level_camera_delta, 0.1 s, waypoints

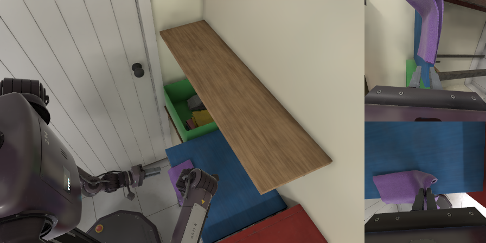R 12 917 337, 12 98 16, 34 11 -93, 6. L -156 970 464, 89 27 36, -25 96 -10, 18. Base. Camera 1800, -4 79 61, 100 5 0

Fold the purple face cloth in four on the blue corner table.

R509520477498500497499 L500500500 B500501500
